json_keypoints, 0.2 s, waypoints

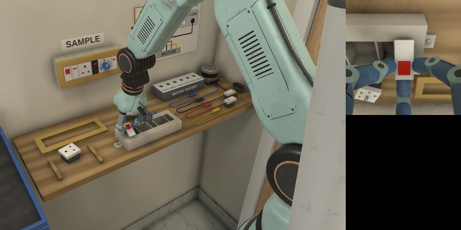R 505 -80 914, 25 -7 -97, 69 71 13, 19, tips 0 -18 146, 17 10 146, -12 7 146. Base. Camera -56 456 1470, 49 -67 -56, -79 -61 5
{"arm": {"points": [475.3, -72.2, 1030.3, 491.7, -94.1, 911.9, 518.3, -66.6, 916.8], "thumb": [0.0, -18.1, 146.0], "index": [17.2, 10.4, 145.9], "middle": [-11.8, 7.0, 146.0]}, "base": [0.0, 0.0, 0.000]}

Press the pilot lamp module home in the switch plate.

{"arm": {"points": [472.8, -71.4, 1040.4, 494.2, -87.9, 922.9, 510.5, -71.0, 925.8], "thumb": [0.0, -9.9, 142.6], "index": [6.9, 4.0, 140.6], "middle": [-1.2, 1.3, 140.4]}, "base": [-0.4, 0.3, 0.000]}
